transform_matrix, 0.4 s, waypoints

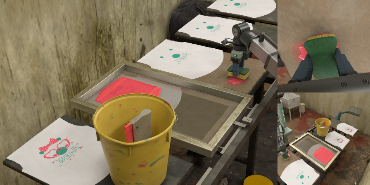R 643 -314 37, 0 0 -100, 0 -100 0, 51. Camera 1 1410 1091, 50 -68 -54, -83 -56 -6
matrix: 1.000 -0.001 -0.001 0.643 -0.001 -1.000 -0.003 -0.314 -0.001 0.003 -1.000 0.037; gripper: 0.051

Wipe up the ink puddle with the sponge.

matrix: 1.000 -0.001 -0.001 0.631 -0.001 -1.000 -0.002 -0.282 -0.001 0.002 -1.000 0.027; gripper: 0.048
